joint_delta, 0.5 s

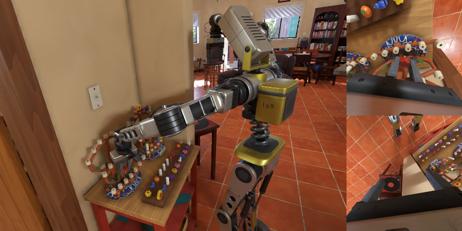R joints 151 27 -108 93 -36 101 -118, 327 -97 1329, 0 0 -100, 0 100 0, 110. L joints 92 91 -117 87 94 -50 -11, 375 553 898, 26 -3 -96, 9 100 0, 26. Torso joints 477. Base. Camera -334 864 1456, 68 -62 -38, -69 -72 -6

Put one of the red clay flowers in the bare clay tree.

L480490487474522530474496 B500500500
